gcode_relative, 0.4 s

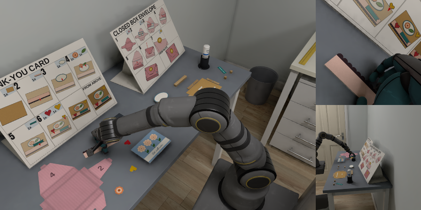R 560 108 -2, 1 0 -100, 91 -41 1, 19, tips 14 18 90, 14 61 91, 5 37 63. Base. Camera 77 498 765, 38 -62 -69, -85 -52 0

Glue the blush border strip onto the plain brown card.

G91 G1 X0.0 Y0.0 Z0.0 A0.0 B0.0 C0.0 S1.6
M100 (thumb) -0.1 5.2 -1.9
M100 (index) 1.1 -5.4 -2.1
M100 (middle) 0.0 -0.1 -2.5
